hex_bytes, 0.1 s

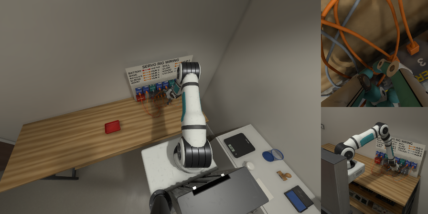R 82 895 776, -21 76 62, -25 -65 72, 35, tips 0 28 100, 8 -3 147, 16 19 107, -16 17 107, -10 -3 147. Camera 950, 0 82 57, 100 0 0

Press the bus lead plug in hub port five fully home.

8057E77F0800800800C73800800800800800800800800800800800800800800800
